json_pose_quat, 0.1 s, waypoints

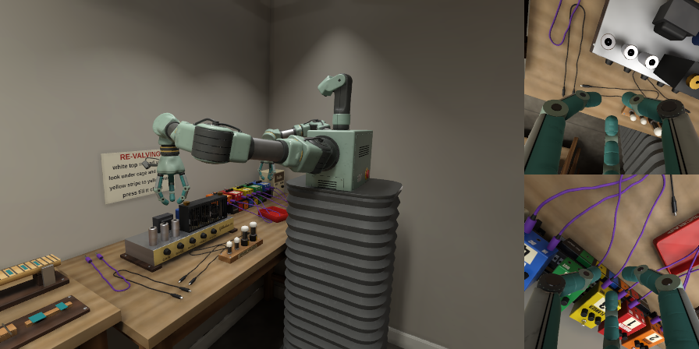R 542 -304 179, 4 1 -100, -22 97 0, 32, tips 0 -24 146, 20 12 146, -21 12 147. L 430 476 235, 0 -1 -100, 80 -60 0, 31, tips 0 24 147, 20 -12 146, -20 -12 146. Base. Camera -315 1071 482, 54 -82 -17, -84 -55 1
{"right": {"position": [0.542, -0.304, 0.179], "rotation": [0.019, -0.112, 0.993, 0.001], "gripper": 0.032, "thumb": [0.000, -0.024, 0.146], "index": [0.020, 0.012, 0.146], "middle": [-0.021, 0.012, 0.147]}, "left": {"position": [0.430, 0.476, 0.235], "rotation": [0.002, 0.895, 0.446, -0.003], "gripper": 0.031, "thumb": [0.000, 0.024, 0.147], "index": [0.020, -0.012, 0.146], "middle": [-0.020, -0.012, 0.146]}, "base": [0.000, 0.000, 0.000]}

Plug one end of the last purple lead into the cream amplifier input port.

{"right": {"position": [0.539, -0.303, 0.185], "rotation": [0.013, -0.111, 0.994, 0.005], "thumb": [0.000, -0.023, 0.146], "index": [0.021, 0.012, 0.146], "middle": [-0.022, 0.012, 0.147]}, "left": {"position": [0.426, 0.545, 0.207], "rotation": [-0.002, 0.848, 0.530, -0.001], "index": [0.021, -0.012, 0.147], "middle": [-0.021, -0.012, 0.147]}, "base": [0.000, 0.000, 0.001]}
